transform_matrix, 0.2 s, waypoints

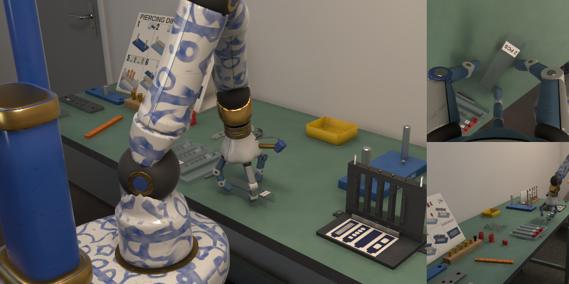R 370 66 29, 17 4 -99, -98 -4 -17, 68, tips 0 -42 144, 36 21 144, -36 21 144. Base. Camera -475 -787 663, 61 69 -40, 74 -67 -4
matrix: 0.046 -0.985 0.167 0.370 -0.998 -0.041 0.037 0.066 -0.029 -0.168 -0.985 0.029; gripper: 0.068; thumb: 0.000 -0.042 0.144; index: 0.036 0.021 0.144; middle: -0.036 0.021 0.144
base: 0.000 0.000 0.000

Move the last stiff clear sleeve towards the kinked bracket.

matrix: 0.045 -0.985 0.168 0.370 -0.999 -0.040 0.035 0.066 -0.028 -0.170 -0.985 0.022
